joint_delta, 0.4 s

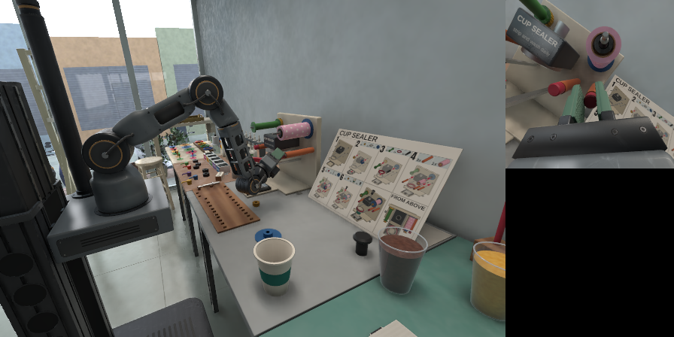R joints 6 58 108 -25 -99 -43, 619 24 195, 87 34 35, -1 -71 71, 21. Torso joints 510. Base. Camera 151 -766 452, 39 87 -32, 90 -43 -7

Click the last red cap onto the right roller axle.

R497516451505532514491 B500500500
